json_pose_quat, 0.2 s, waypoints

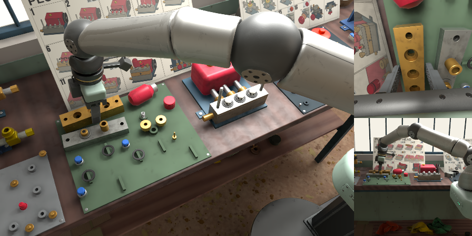R 567 -504 24, 14 0 -99, 0 100 0, 48. Camera 587 5 621, -28 -53 -80, -89 45 1
{"arm": {"position": [0.567, -0.504, 0.024], "rotation": [0.072, 0.000, 0.997, -0.001], "gripper": 0.048}}

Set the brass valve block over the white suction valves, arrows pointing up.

{"arm": {"gripper": 0.030}}
